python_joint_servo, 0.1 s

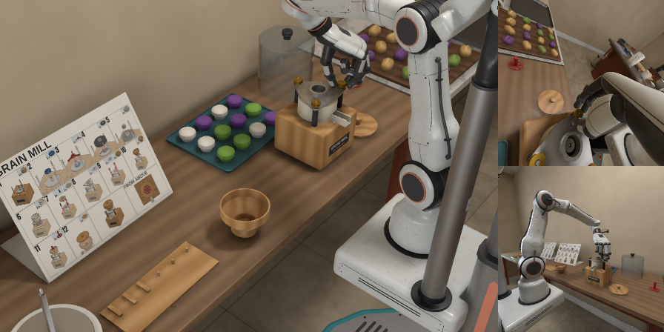R joints 14 10 101 -67 107 87, 473 -236 216, -2 2 -100, -63 -78 0, 23, tips 20 44 176, 34 88 178, 9 88 177, -14 57 86, -30 57 78. Torso joints 456. Base. Camera -419 1211 1275, 50 -59 -63, -76 -65 1
arm.servo_j([0.249, 0.180, 1.754, -1.161, 1.866, 1.517])
arm.gripper.move(0.023)
arm.move_thumb(0.020, 0.044, 0.176)
arm.move_index(0.034, 0.088, 0.178)
arm.move_middle(0.009, 0.088, 0.177)
arm.move_ring(-0.014, 0.057, 0.086)
arm.move_little(-0.030, 0.057, 0.078)
torso.move(0.456)
base.move(0.000, 0.000, 0.000)

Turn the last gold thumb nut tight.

arm.servo_j([0.239, 0.000, 1.962, -1.112, 1.490, 1.350])
arm.move_thumb(0.019, 0.044, 0.176)
arm.move_ring(-0.013, 0.057, 0.086)
arm.move_little(-0.029, 0.057, 0.078)
